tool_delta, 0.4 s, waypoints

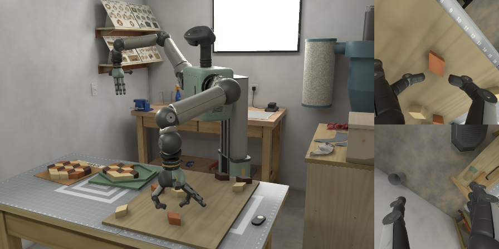R -448 296 2202, 0 100 0, 33 0 -94, 126, tips 0 -75 145, 23 74 147, 0 74 147, -23 74 147. L -61 548 1066, 1 100 0, -98 1 -19, 43, tips 0 31 129, 23 -102 129, 0 -29 131, -23 -102 130. Base. Camera 1570, -1 23 97, 100 2 0

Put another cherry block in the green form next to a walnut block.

R500500500 L510498505500500497499t500500500m500500500r500500500 B500500500
